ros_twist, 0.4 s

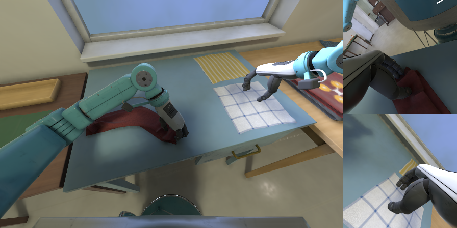R 517 -295 904, 0 0 -100, 91 42 0, 46, tips 15 17 124, 21 77 125, 4 78 125. L 407 -3 806, 1 0 -100, 58 81 1, 35, tips 15 -19 124, 21 -69 126, 4 -69 125. Base. Head 0 54. Camera 203 0 1210, 58 0 -81, 0 -100 0

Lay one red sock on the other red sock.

right_twist: {linear: {x: 0.000, y: 0.000, z: 0.000}, angular: {x: 0.00, y: 0.00, z: 0.00}}
right_gripper: {position: 0.046}
right_thumb: {thumb_x: 0.000, thumb_y: 0.000, thumb_z: 0.000}
right_index: {index_x: 0.000, index_y: 0.000, index_z: 0.000}
right_middle: {middle_x: 0.000, middle_y: 0.000, middle_z: 0.000}
left_twist: {linear: {x: 0.005, y: 0.006, z: -0.001}, angular: {x: 0.00, y: 0.00, z: 0.00}}
left_gripper: {position: 0.021}
left_thumb: {thumb_x: 0.000, thumb_y: -0.008, thumb_z: -0.002}
left_index: {index_x: 0.000, index_y: 0.016, index_z: 0.000}
left_middle: {middle_x: 0.000, middle_y: 0.015, middle_z: -0.002}
cmd_vel: {linear: {x: 0.000, y: 0.000}, angular: {z: 0.000}}
head: {pan: 0.00, tilt: 0.00}
